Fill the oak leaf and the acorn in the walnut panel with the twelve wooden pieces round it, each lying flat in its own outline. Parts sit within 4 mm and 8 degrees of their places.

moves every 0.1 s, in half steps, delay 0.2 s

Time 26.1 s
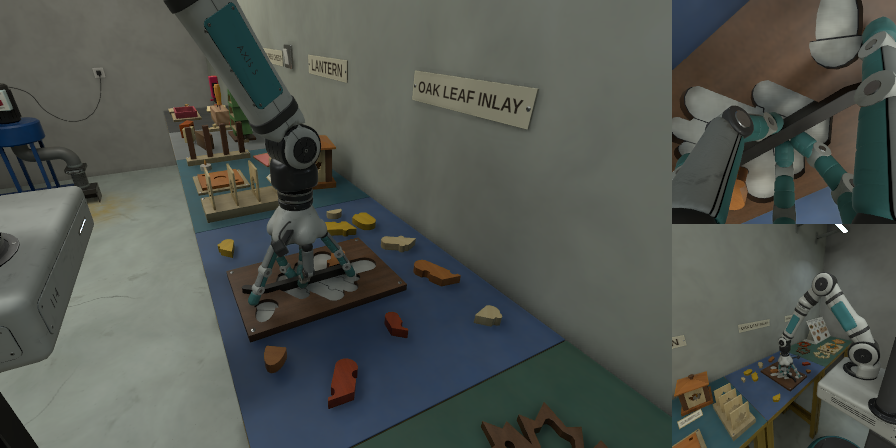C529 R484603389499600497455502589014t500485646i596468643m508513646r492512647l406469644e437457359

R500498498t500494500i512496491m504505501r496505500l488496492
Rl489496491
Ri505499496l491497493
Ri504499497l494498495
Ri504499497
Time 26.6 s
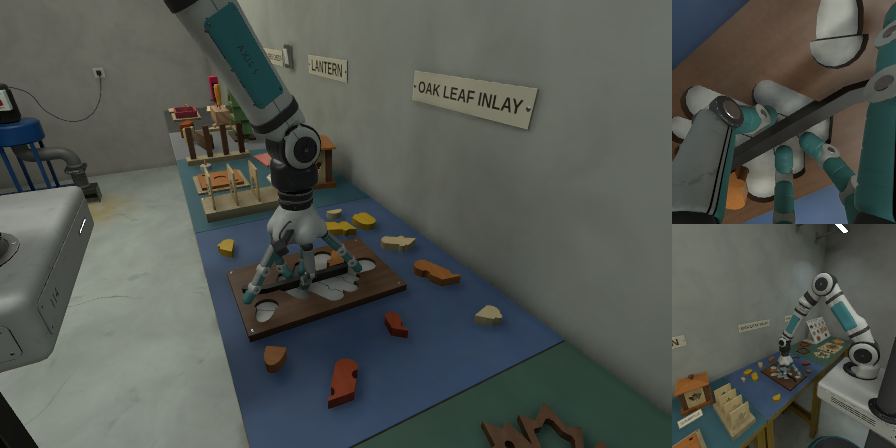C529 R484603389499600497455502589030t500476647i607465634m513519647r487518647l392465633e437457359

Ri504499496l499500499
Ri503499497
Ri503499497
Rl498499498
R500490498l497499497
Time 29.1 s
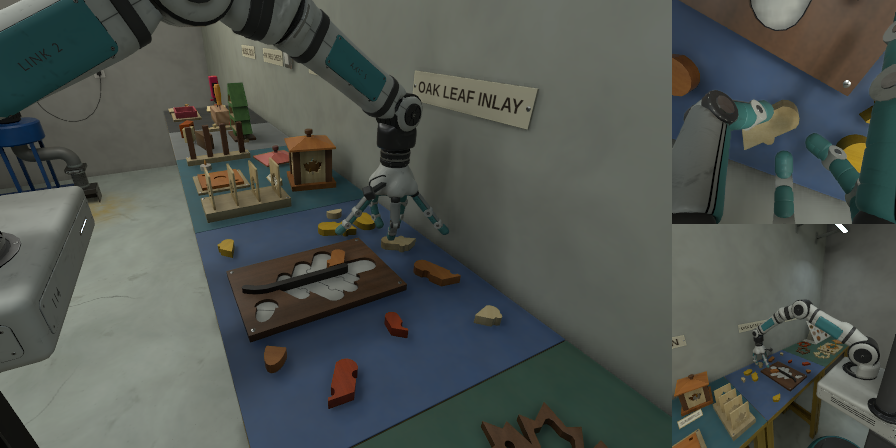C529 R532597426500600500500500600043t500471647i611464631m517524647r482524647l389464630e458486375

hold
R500508498
R500518498
R500524498
R500524498
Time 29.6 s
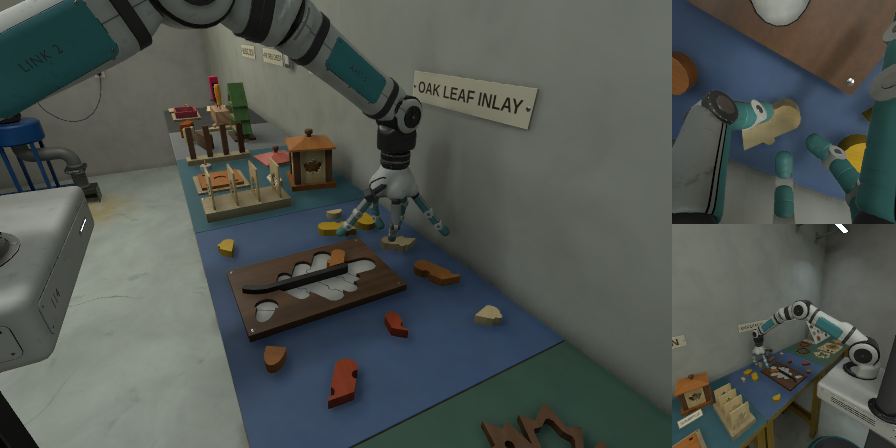C529 R532599427500600500500500600043t500471647i611464631m517524647r482524647l389464630e458487375

R500520498
R498514498
hold
hold
hold
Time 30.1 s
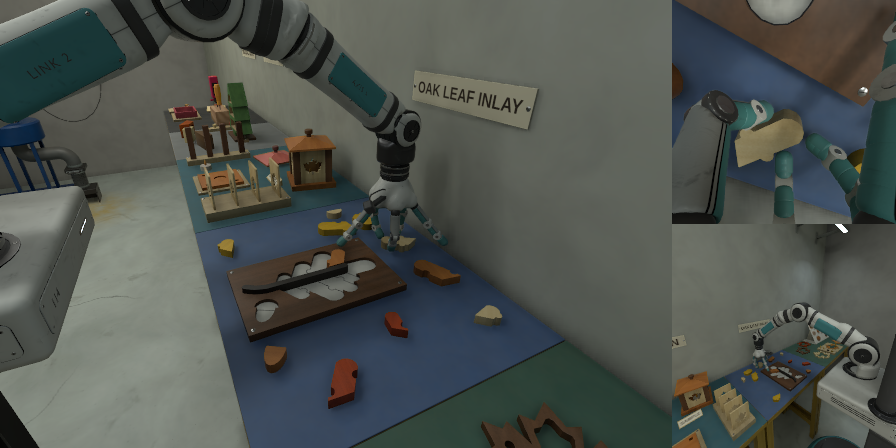C529 R532605427500600500500500600043t500471647i611464631m517524647r482524647l389464630e460490376

R500498496t500504500i502499498m498497500r502497500l499500499
Rt500505500m497495500r503496500
Rt500505500r503496500
Rt500505500m497495500r503496500
Rt500505500m496495500r503496500
Rt500501500m498497500r503496500
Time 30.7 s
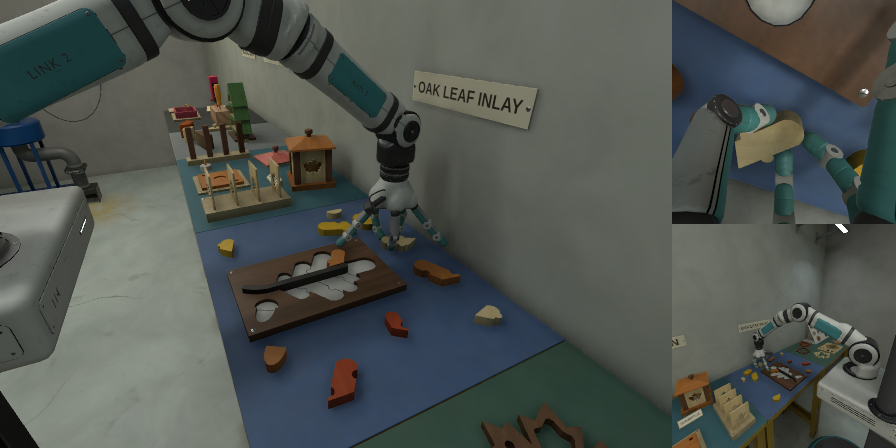C529 R532605426500600500500500600035t500475647i612463630m515520647r485521647l390464631e460490376

Rt500503499m498497499r501498499
Rt500508496i498501502m496494496r503495497l499500499
Rt500513493i495502505m494491494r505493495l503501502
Rt500513493i492503507m493491494r506492495l506502505
Ri492502506l506502505
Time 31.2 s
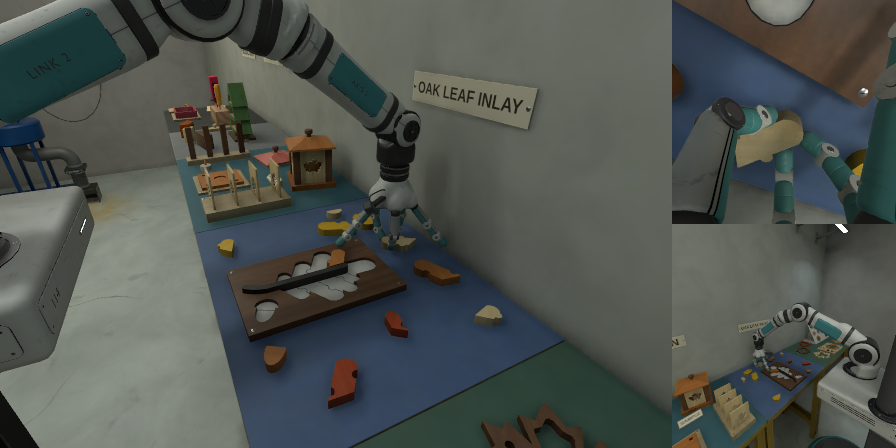C529 R532605426500600500500500600030t500477647i612463630m513518647r486519647l390464632e460490376

Ri493502505m494490495l504501503
Ri494502505l502501502
Ri494502504
Ri494502504r505492495l501500501
R500494498
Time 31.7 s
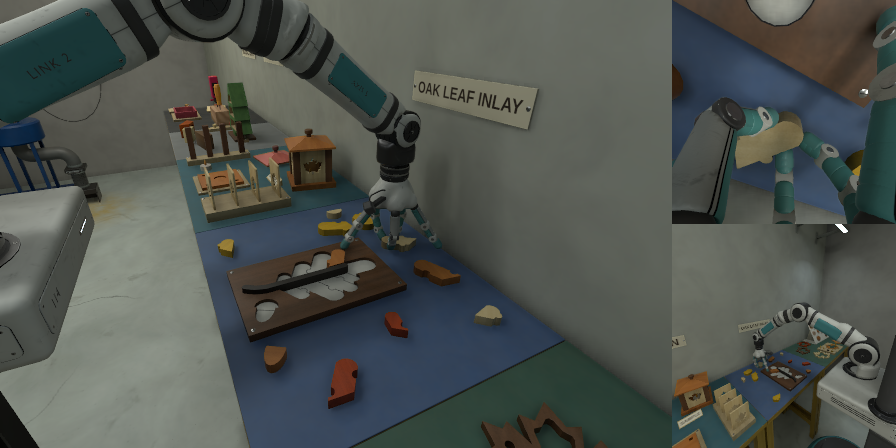C529 R532605426500600500500500600028t500478646i602467638m513518647r487518646l399467639e460490376

R500488498i495502503m495490494
R500478498
R498466498i496501502m495490495
R498462496500504500500i496501502r504492496
R496464492500512500500
